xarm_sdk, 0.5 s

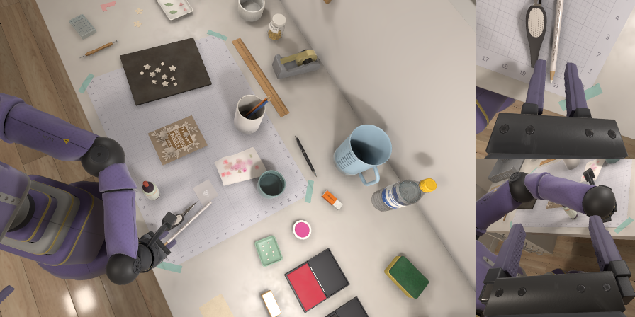R 328 -117 1075, 32 91 -26, 84 -40 -37, 68. L 458 50 802, 24 44 -86, 88 -48 0, 20. Camera 560 30 1627, 0 32 -95, 95 29 10
right.set_servo_cartesian([328.4, -117.3, 1075.1, -124.8, -62.9, 12.3])
right.set_gripper_position(850)
left.set_servo_cartesian([458.1, 49.6, 802.4, -180.0, -30.2, 61.6])
left.set_gripper_position(245)

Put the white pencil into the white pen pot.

right.set_servo_cartesian([328.4, -117.2, 1075.1, -124.9, -63.0, 12.4])
left.set_servo_cartesian([457.9, 49.1, 795.1, -179.9, -30.2, 61.5])
